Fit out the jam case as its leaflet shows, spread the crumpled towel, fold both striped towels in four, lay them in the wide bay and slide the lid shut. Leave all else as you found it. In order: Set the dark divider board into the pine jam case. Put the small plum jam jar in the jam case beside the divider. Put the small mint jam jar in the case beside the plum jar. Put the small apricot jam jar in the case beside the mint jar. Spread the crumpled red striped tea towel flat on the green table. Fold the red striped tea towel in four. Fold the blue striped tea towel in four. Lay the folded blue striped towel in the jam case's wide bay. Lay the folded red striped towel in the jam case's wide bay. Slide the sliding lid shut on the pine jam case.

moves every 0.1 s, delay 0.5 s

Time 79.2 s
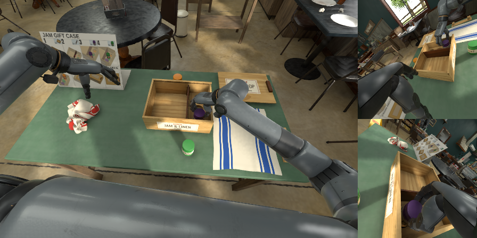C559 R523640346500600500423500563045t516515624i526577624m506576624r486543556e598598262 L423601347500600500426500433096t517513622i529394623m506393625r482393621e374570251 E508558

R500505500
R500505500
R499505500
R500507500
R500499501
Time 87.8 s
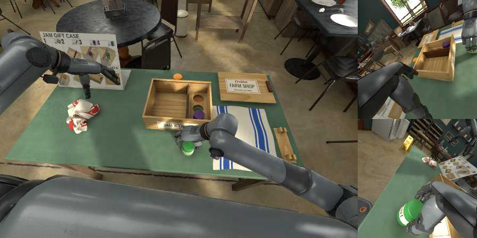C559 R509648308500600500406500533062t517507624i527584624m506587624r487540567e602601247 L423601347500600500426500433096t517513622i529394623m506393625r482393621e374570251 E508558

Rt500499500i500501500m500495500
Rt500501500i500499500m500500501
Rt501514499i499493500m500495499r500500499
Rt502527496i499487499m500489497r500500497
Rt503536492i499483498m500484495
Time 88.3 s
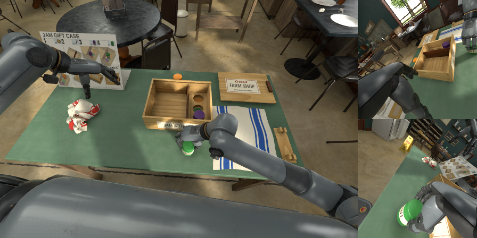C559 R509648308500600500406500533051t517511624i526579624m506579624r487540567e602601247 L423601347500600500426500433096t517513622i529394623m506393625r482393621e374570251 E508558

Rt503534492i499484497r500500497
Rt503535490i499481496m500482494r500500497
Rt504535491
Rr500500497
Rr500500497
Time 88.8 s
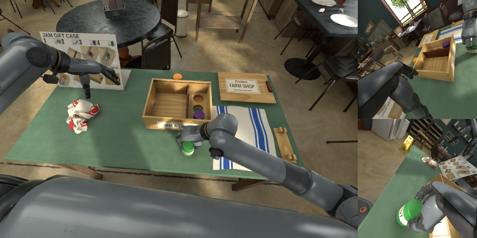C559 R509648308500600500406500533048t517513624i526578625m506577625r487540566e602601247 L423601347500600500426500433096t517513622i529394623m506393625r482393621e374570251 E508558

hold
R500501499r500501497
hold
hold
R500487499r500501499
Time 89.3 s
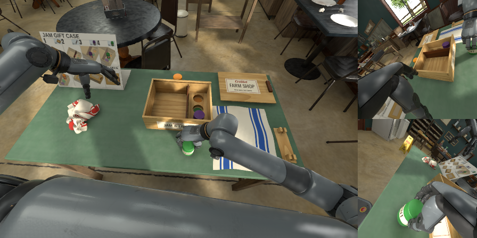C559 R509648308500600500406500533046t516514624i526578625m506576624r487540561e602601247 L423601347500600500426500433096t517513622i529394623m506393625r482393621e374570251 E508558

R500471500
R500453502
R502444504500501500500
R505443517500503500500
R509451532500506500500
